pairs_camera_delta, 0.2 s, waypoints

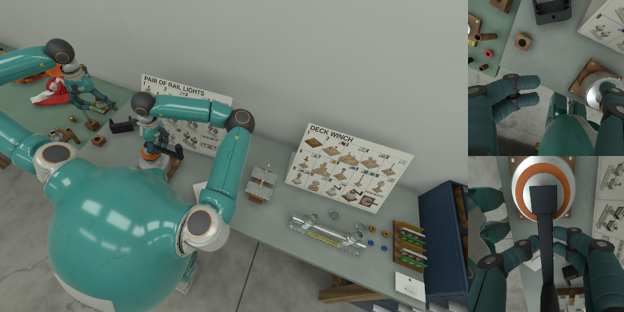R -287 -31 903, -6 54 84, 35 -78 53, 12, tips 0 -15 145, 12 14 146, -12 14 146. L -545 -187 903, -8 55 83, 99 0 10, 77, tips 0 79 144, 12 -15 131, -12 -15 130. Base. Camera 954, 9 -55 -83

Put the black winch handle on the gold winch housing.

R: position x=-1 y=+3 z=+4 rotation rx=+0.4 ry=+0.3 rz=-0.2 grip=-11 thumb thumb_x=+0 thumb_y=+24 thumb_z=-12 index index_x=+0 index_y=-18 index_z=-8 middle middle_x=+0 middle_y=-21 middle_z=-10 | L: position x=+0 y=+1 z=+0 thumb thumb_x=+0 thumb_y=+0 thumb_z=+0 index index_x=+0 index_y=+0 index_z=+0 middle middle_x=+0 middle_y=+0 middle_z=+0 | base forward=+0 left=+0 turn_left=+0.0
